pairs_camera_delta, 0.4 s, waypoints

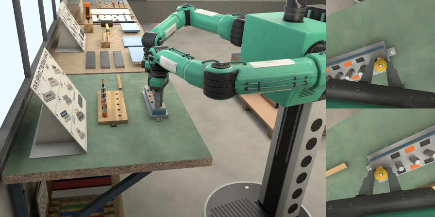R -58 -123 1567, -3 89 45, -7 45 -89, 29. L -18 -25 1378, -4 89 46, -31 42 -85, 27. Base. Camera 675, 4 -89 -46

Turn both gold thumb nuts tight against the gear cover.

R: position x=-1 y=-1 z=+1 rotation rx=-0.2 ry=+13.2 rz=+7.1 grip=-9 | L: position x=-1 y=+0 z=+0 rotation rx=-0.4 ry=+0.3 rz=+0.5 grip=-6
